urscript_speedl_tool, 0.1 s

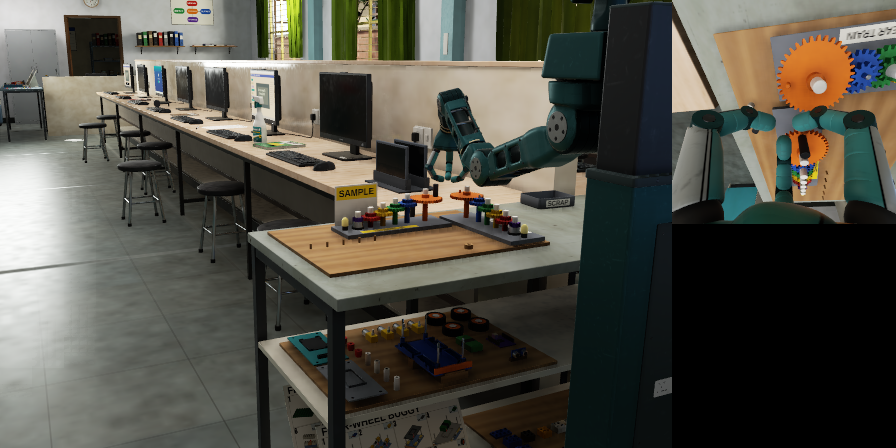R 318 348 1921, -2 100 1, -20 0 -98, 22, tips 0 -19 136, 17 10 136, -17 10 136. Base. Camera 1241, 0 24 97, 100 0 0

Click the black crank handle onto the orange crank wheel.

speedl(in_tool([-0.198, -0.052, 0.101, 0.07, 0.03, -0.53]), a=5)
rq_move(215)
set_thumb([0.000, 0.000, 0.000])
set_index([0.000, 0.000, 0.000])
set_middle([0.000, 0.000, 0.000])
set_base([0.000, 0.000, 0.00])
